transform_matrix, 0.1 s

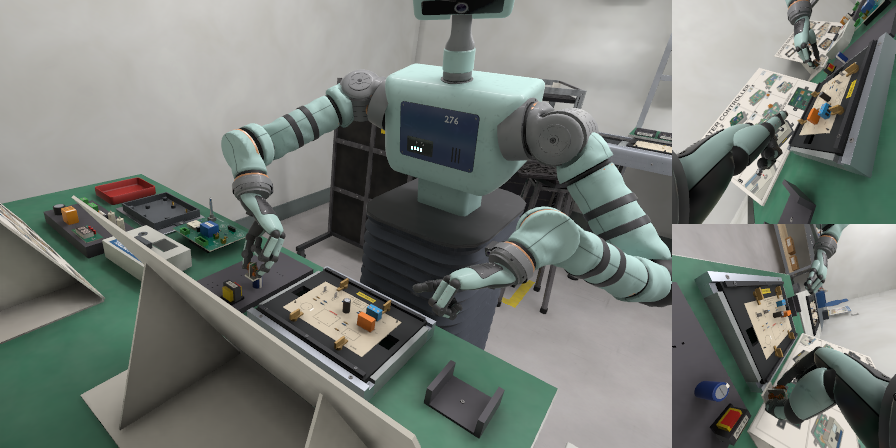R 604 -47 84, 47 0 -88, 0 100 0, 9, tips 12 24 105, 13 56 105, 6 37 56. L 491 245 65, 42 -5 -91, -80 45 -39, 0, tips 54 -81 67, 19 -43 63, 4 -43 66. Camera 972 413 448, -70 -56 -43, -65 76 7
right matrix: -0.882 -0.004 0.471 0.604 -0.005 1.000 -0.001 -0.047 -0.471 -0.003 -0.882 0.084; gripper: 0.009; thumb: 0.012 0.024 0.105; index: 0.013 0.056 0.105; middle: 0.006 0.037 0.056
left matrix: -0.433 -0.800 0.416 0.491 -0.889 0.454 -0.054 0.245 -0.146 -0.393 -0.908 0.065; gripper: 0.000; thumb: 0.054 -0.081 0.067; index: 0.019 -0.043 0.063; middle: 0.004 -0.043 0.066

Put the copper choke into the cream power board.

right matrix: -0.882 -0.006 0.471 0.594 -0.005 1.000 0.003 0.000 -0.471 0.000 -0.882 0.085; gripper: 0.000; thumb: 0.013 0.030 0.103; index: 0.014 0.051 0.104
left matrix: -0.434 -0.799 0.416 0.490 -0.889 0.455 -0.054 0.244 -0.146 -0.393 -0.908 0.066; middle: 0.004 -0.044 0.066
